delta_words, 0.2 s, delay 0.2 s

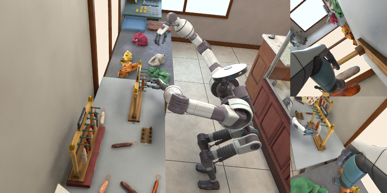R 225 988 2062, -1 100 0, -80 -1 -59, 37, tips 22 29 153, 30 87 155, 6 86 154. L 110 1174 1657, -100 0 7, -7 1 -100, 22, tips 22 -28 153, 23 -86 155, 9 -55 85. Base. Camera 1332, 5 62 78, 100 -8 0

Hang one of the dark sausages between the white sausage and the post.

R right 1t500500500i500500500m500500500 L right 21 down 8 near 59 tipaway 5 ccw 9 tipright 3 open 7t500505500i499494500m499500506 B500500500
